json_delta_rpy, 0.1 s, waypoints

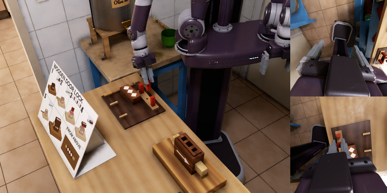R 89 -380 155, 39 14 -91, 35 -93 1, 17. L 265 103 276, 0 0 -100, 0 -100 0, 94. Base. Camera 1125 -513 1012, -73 8 -67, 15 99 -5

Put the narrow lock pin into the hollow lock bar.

{"right": {"position": {"x": 69.3, "y": 24.6, "z": 26.8}, "rotation": {"roll": 0.7, "pitch": -0.2, "yaw": 0.0}, "grip": 0.00}, "left": {"position": {"x": 1.2, "y": -0.1, "z": -0.7}, "rotation": {"roll": -0.1, "pitch": 0.0, "yaw": 0.0}}, "base": {"forward": -0.1, "left": 0.0, "turn_left": 0.0}}
